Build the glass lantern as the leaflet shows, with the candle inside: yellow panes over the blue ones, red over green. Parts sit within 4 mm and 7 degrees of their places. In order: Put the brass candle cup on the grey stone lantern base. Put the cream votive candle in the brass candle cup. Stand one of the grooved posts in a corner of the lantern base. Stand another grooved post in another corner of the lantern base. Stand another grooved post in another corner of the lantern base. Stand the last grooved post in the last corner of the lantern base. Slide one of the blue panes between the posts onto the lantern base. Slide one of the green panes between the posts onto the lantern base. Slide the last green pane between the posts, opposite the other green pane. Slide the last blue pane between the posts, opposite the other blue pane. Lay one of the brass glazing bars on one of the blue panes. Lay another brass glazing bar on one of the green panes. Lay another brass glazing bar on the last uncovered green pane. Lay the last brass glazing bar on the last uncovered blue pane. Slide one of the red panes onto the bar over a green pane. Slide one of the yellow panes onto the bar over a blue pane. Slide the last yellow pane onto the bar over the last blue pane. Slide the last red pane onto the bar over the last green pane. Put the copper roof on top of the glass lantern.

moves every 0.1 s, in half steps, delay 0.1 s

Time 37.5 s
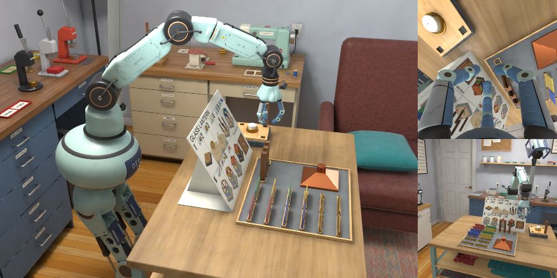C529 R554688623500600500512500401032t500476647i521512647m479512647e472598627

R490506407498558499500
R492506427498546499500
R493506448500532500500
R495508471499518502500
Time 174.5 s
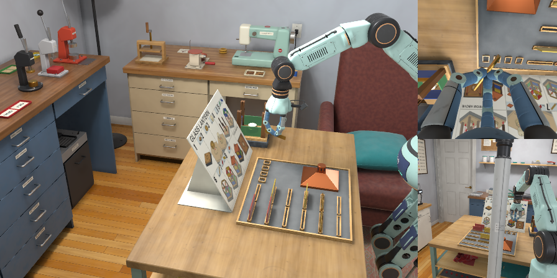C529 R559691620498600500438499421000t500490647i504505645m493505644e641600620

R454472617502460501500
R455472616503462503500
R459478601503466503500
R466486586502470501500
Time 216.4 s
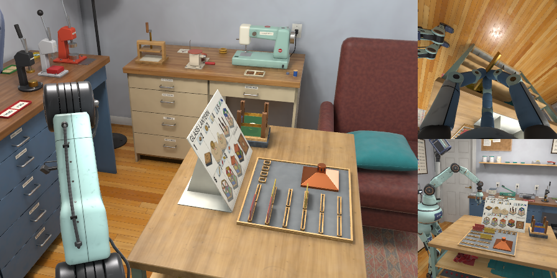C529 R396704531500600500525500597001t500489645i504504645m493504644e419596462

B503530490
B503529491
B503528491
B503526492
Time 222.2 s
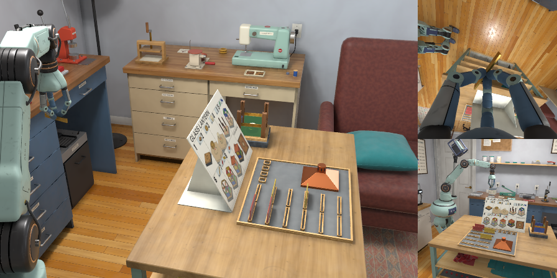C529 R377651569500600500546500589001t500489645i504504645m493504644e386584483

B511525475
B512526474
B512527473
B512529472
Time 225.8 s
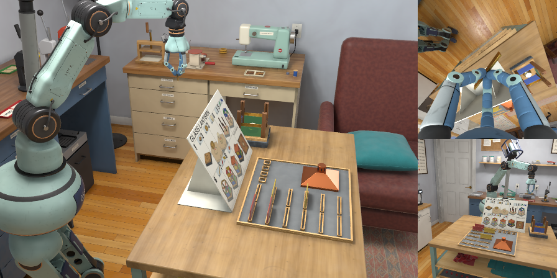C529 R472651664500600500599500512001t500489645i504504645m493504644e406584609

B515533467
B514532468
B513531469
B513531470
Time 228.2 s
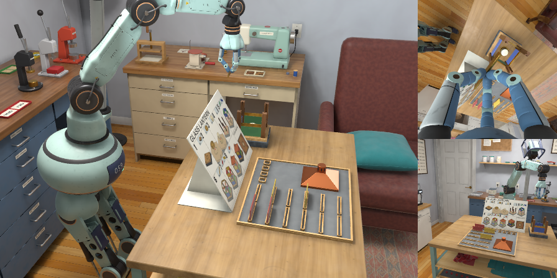C529 R522651671500600500597500477001t500489645i504504645m493504644e441584641

hold
hold
hold
hold
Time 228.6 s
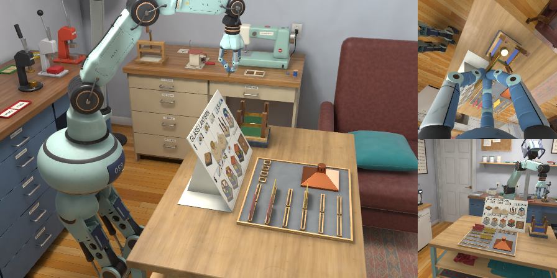C529 R522651671500600500597500477001t500489645i504504645m493504644e441584641

hold
hold
B506500500
B520499501
B533498503
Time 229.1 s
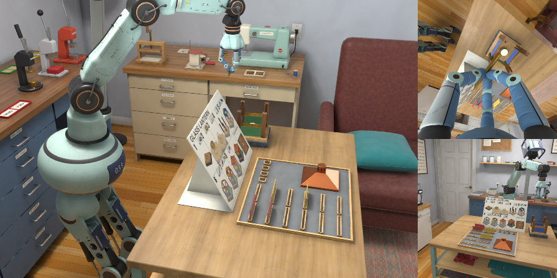C529 R523650671500600500597499477001t500489645i504504645m493504644e444584640

B539497503
B534497503
B518499501
hold
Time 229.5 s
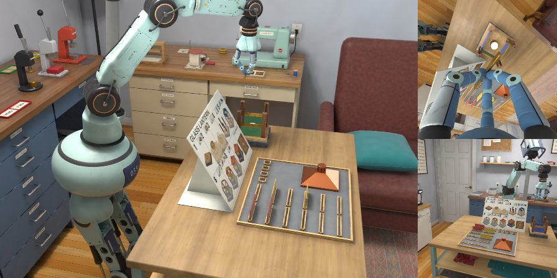C529 R539652666499600500598501478001t500489645i504504645m493504644e457584636

hold
hold
hold
hold
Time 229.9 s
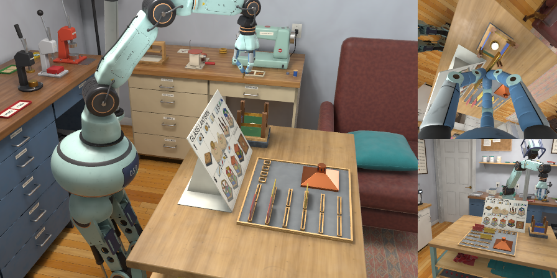C529 R537651667500600500598500478001t500489645i504504645m493504644e456584636

hold
hold
hold
hold
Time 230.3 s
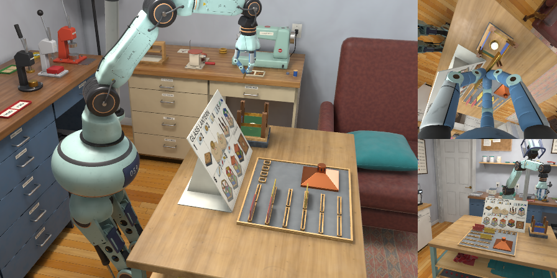C529 R537651667500600500598500478001t500489645i504504645m493504644e456584636

R499510502
R497522503
R497540507
R496558512500498500500
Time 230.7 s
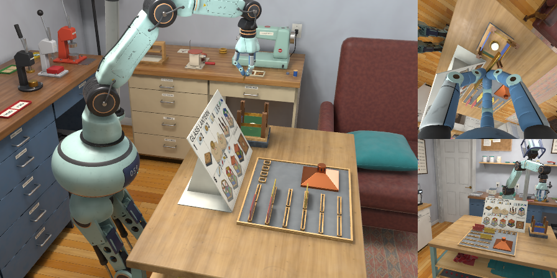C529 R537656668500600500598500478001t500489645i504504645m493504644e456585637

R493580515
R492594517500496500500
R492594517
R493584515500498500500
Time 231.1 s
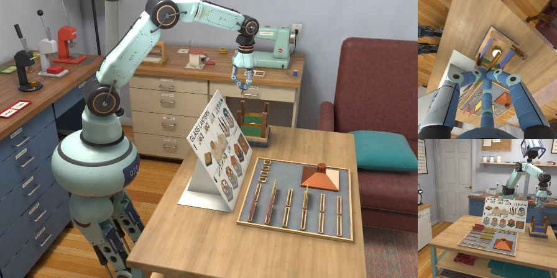C529 R535675671499600500598501480001t500489645i504504645m493504644e459587639

R494566511
R498546506
R499526504
R499512502
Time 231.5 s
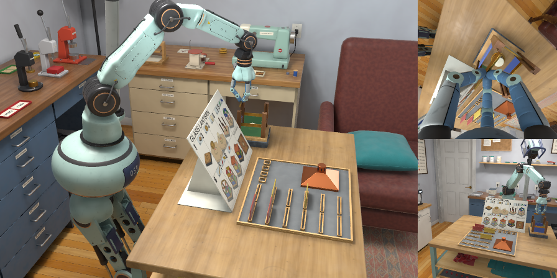C529 R534686673499600500598501481001t500489645i504504645m493504644e461590641

R500504500
hold
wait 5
R498506499498498499500
R498514499498496499500
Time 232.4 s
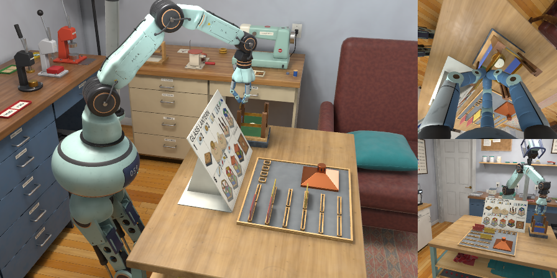C529 R534686673500600500598500481001t500489645i504504645m493504644e461590641

R497518500
R500516500
hold
hold
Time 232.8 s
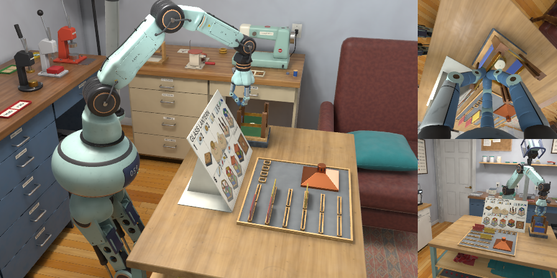C529 R534690673500600499598500482001t500489645i504504645m493504644e462591641

hold
hold
hold
R499508502
R497520500
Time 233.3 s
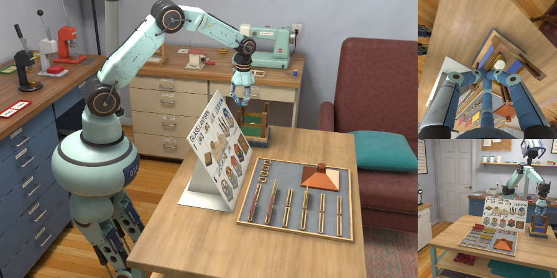C529 R534690673500600499598500482001t500489645i504504645m493504644e462591641

R498538499
R500552500500502500500
R500554500
R500544500
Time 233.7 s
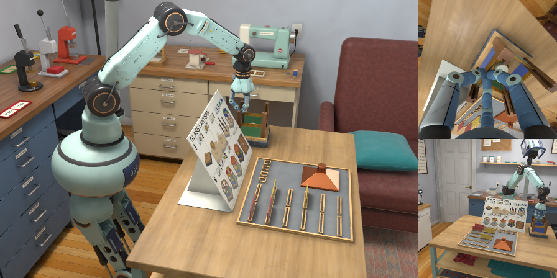C529 R534700673500600499598500481001t500489645i504504645m493504644e465594642

R500532500
R500518500
hold
R498504499
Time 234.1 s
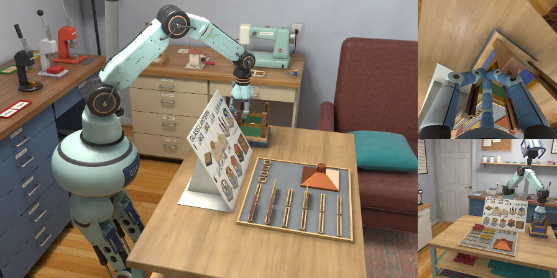C529 R534705673500600499598500481001t500489645i504504645m493504644e467596643

hold
R500500500m511494493
hold
Rt500506498i493495496m506497497
Rt500501500i499500500m501500500
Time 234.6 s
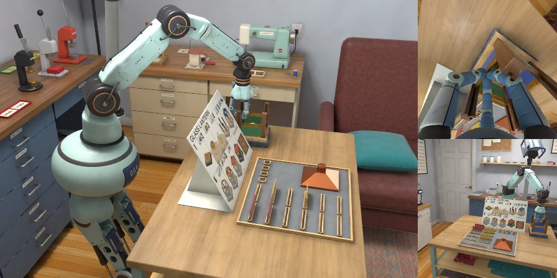C529 R534705673500600499598500482001t500489645i504504645m493504644e467596643

Rt500498500i502501500m498501500
Rt500497500i502501500m499500500
Rt500498499
hold
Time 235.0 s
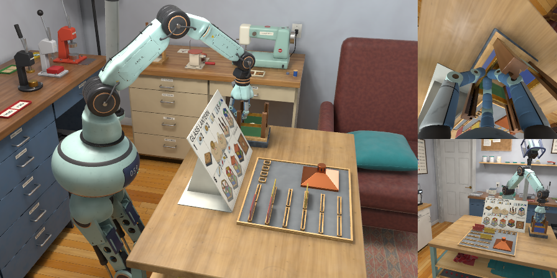C529 R534705673500600499598500482006t500486646i506506646m491505644e467596643

hold
hold
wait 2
R500488500t500496501i508504500m496502501
R500472500m495503501
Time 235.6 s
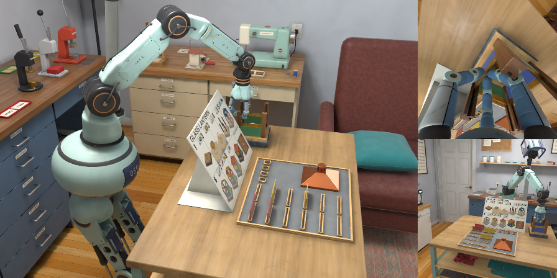C529 R534704673500600499598500481007t500485645i507506646m491505645e466596643

R501448498t500497501i508503501m494504502
R504430495
R506426489
R508436483i502500500
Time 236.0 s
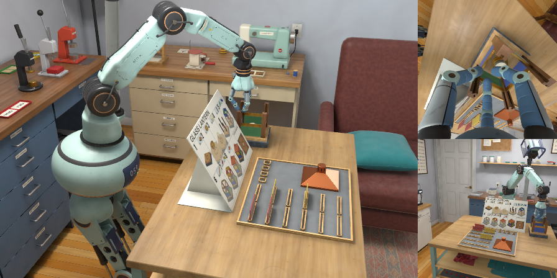C529 R535690671500600499598500482019t500482646i515509647m485509646e462591641

R512460479
R515480471
R523496452
R533500434
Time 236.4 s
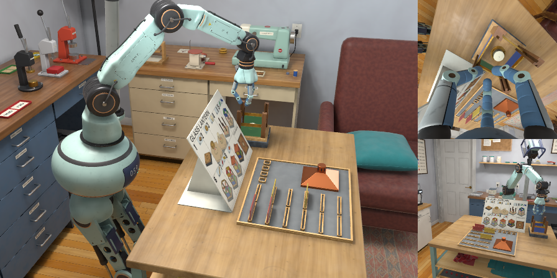C529 R538685665500600499598500482020t500482647i516509647m485509646e462590637

R542500410500502500500
R545500397
R541508386500502500500
R534516381
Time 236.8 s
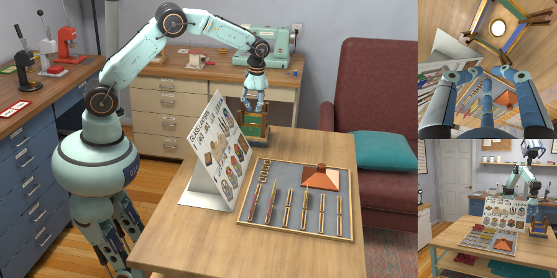C529 R547685643499600500598500480020t500482647i516509647m485509646e467593629

R530522377498502499500
R524526378498504499500
R517528375
R510528377
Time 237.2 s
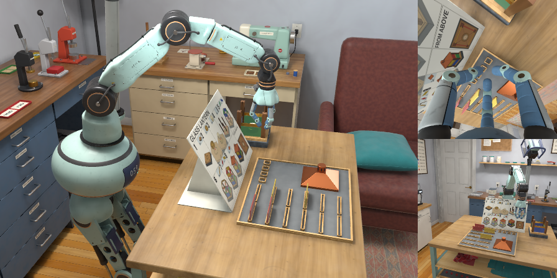C529 R552691616500600500598500478020t500482647i516509647m485509646e471597617

R504528374498502499500
R497530374
R488528372500502500500
R481528377500502500500
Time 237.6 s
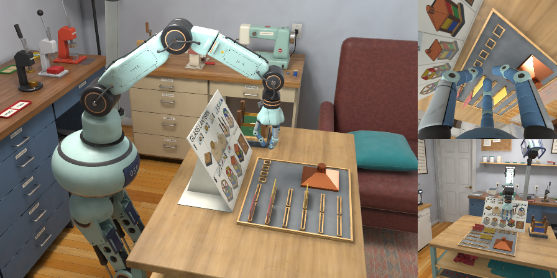C529 R551697589500600500597500477020t500482647i516509647m485509646e473601605

R474528376
R467528378498502499500
R459528379498504499500
R455526381
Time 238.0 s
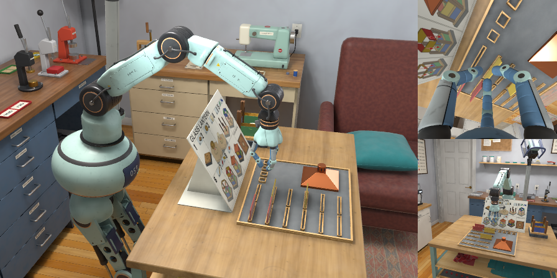C529 R544703563500600500597500476020t500482647i516509647m485509646e471604592

R453522390
R454522401499502502500
R464520424
R474516446
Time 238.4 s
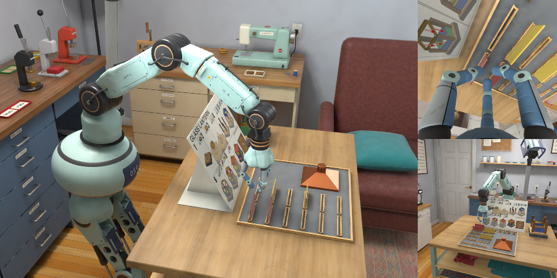C529 R535708541500600500597500474020t500482647i516509647m485509646e469606581

R486510470
R494508488
hold
hold
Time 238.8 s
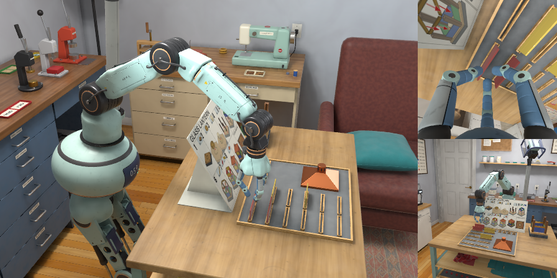C529 R533710537500600500597500474020t500482647i516509647m485509646e468608579

hold
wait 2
R502512501501502498500
R502524501
R502532501
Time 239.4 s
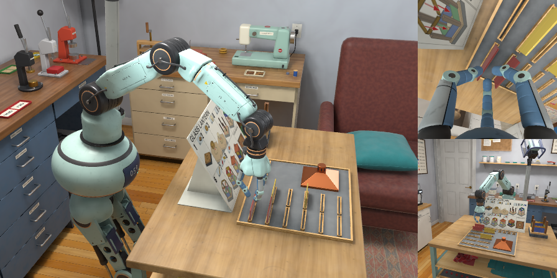C529 R533711537500600500596500474020t500482647i516509647m485509646e469609579

R502530501
R500528500
R500524500
R500514500
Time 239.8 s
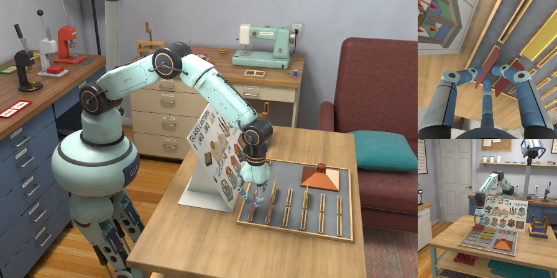C529 R533718538500600500596500473020t500482647i516509647m485509646e470612578

hold
hold
Rt500505500i496498500m504498500
hold
Rt500505500i496498500m504498500
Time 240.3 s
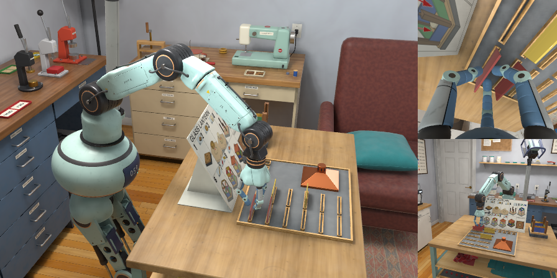C529 R533719538500600500596500474017t500484647i515508647m486508647e470612578

Rt500505500i495498500m504497500
Rt500505500i496498500m504497500
Rt500505500i496497500m504497500
Rt500499500i495497500m500500499
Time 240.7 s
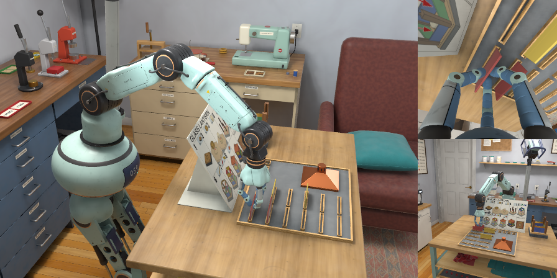C529 R533719538500600500596500474008t500489647i510507647m490506647e470612578

Rt500499499i495496499
Ri494496499m499500499
Rt500506498i496497497m505497498
Rt500510496i493495495m509495496
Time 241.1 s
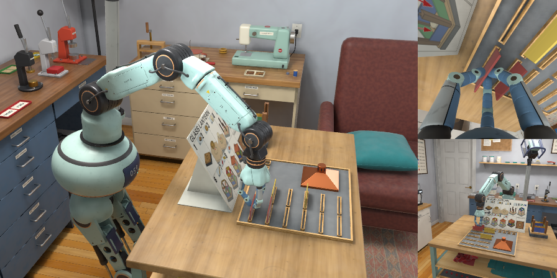C529 R533719538500600500596500474006t500487647i506505647m490506646e470612578

Rt500513495i490493493m512493494
Rt500511495i490492493
R500490500m509493495
R500480503i491492493
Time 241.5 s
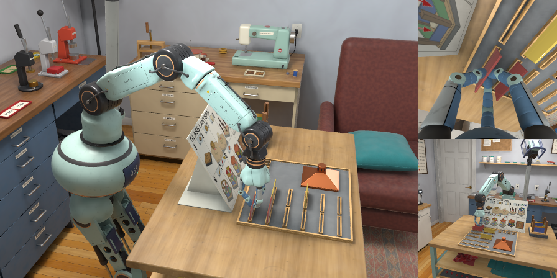C529 R533719538500600500596500473002t500490647i506505647m493505646e470612578

R500468510500504500500m508493495
R501462524500510500500
R504462552500520500500
R507464580502528501500
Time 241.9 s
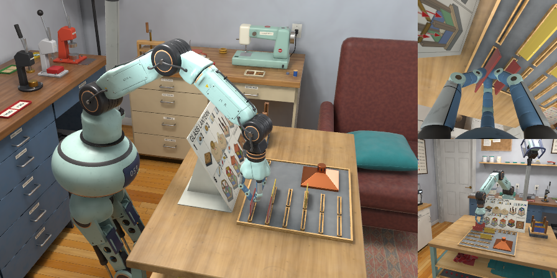C529 R534712541501600500595500468001t500490647i506505646m493505646e468606582

R508464602502536501500
R509464616503542500500
R508464620503544500500i492492494
R510464618504544501500
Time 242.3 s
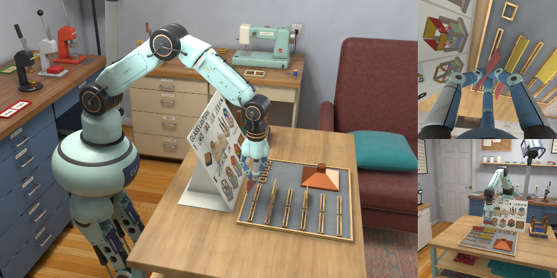C529 R535704564501600501582500443001t500490647i506505646m493505646e466596595

R508464617504544501500
R508462620503544503500
R508462620503544503500
R510464618504544501500
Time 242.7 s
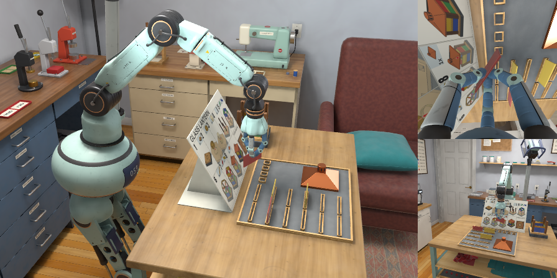C529 R537696590501600502560501420001t500490647i506505646m494505646e463590607

R510464621504544501500
R510464618503544503500
R508462617503544503500
R508464620504544501500
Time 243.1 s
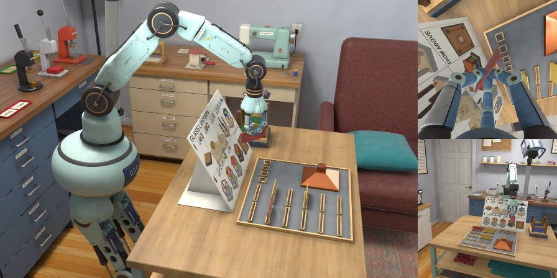C529 R539688616501600503530503405001t500490647i506505646m494505646e461587617

R510464618504544501500
R510464618503544503500t501510495i493491495
R508470607503540503500
R508478599503536503500
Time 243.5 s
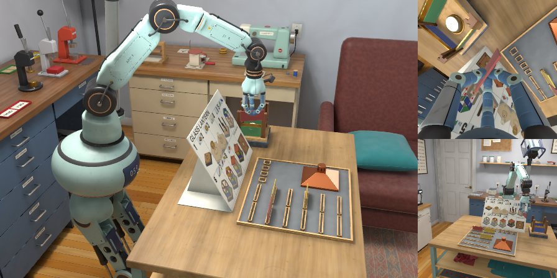C529 R541680642501600504498504400001t500490647i506505647m494505646e461587627

R505494576502528501500
R504506552503520500500
R503510525503510500500
R501508508
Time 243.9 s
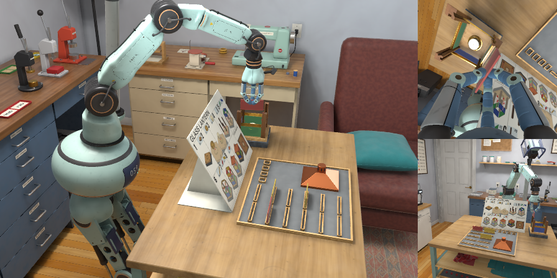C529 R542680656501600505479506402001t500490647i506505647m494505646e462589632

hold
hold
Rt501511494i492491494m507493495
hold
hold
